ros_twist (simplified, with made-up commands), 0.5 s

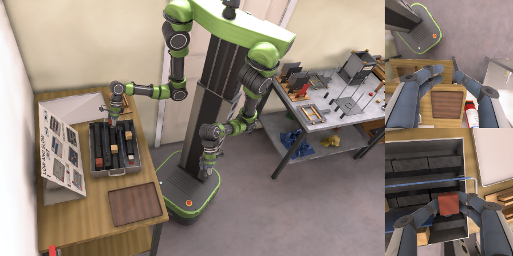R 359 -398 102, 5 -20 -98, -66 -74 12, 30, tips 0 -25 145, 12 23 146, -12 22 146. L 339 222 201, 0 0 -100, 64 77 0, 21, tips 0 20 146, 12 -18 146, -12 -19 147. Base. Camera 1166 472 1484, -60 -27 -76, -56 81 16

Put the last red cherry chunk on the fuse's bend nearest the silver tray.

right_twist: {linear: {x: 0.000, y: 0.000, z: -0.054}, angular: {x: 0.02, y: 0.02, z: 0.02}}
right_gripper: {position: 0.016}
right_thumb: {thumb_x: 0.000, thumb_y: 0.000, thumb_z: 0.000}
right_index: {index_x: 0.000, index_y: 0.000, index_z: 0.000}
right_middle: {middle_x: 0.000, middle_y: 0.000, middle_z: 0.000}
left_twist: {linear: {x: 0.000, y: 0.000, z: 0.000}, angular: {x: 0.00, y: 0.00, z: 0.00}}
left_gripper: {position: 0.021}
left_thumb: {thumb_x: 0.000, thumb_y: 0.000, thumb_z: 0.000}
left_index: {index_x: 0.000, index_y: 0.000, index_z: 0.000}
left_middle: {middle_x: 0.000, middle_y: 0.000, middle_z: 0.000}
cmd_vel: {linear: {x: 0.000, y: 0.000}, angular: {z: 0.000}}
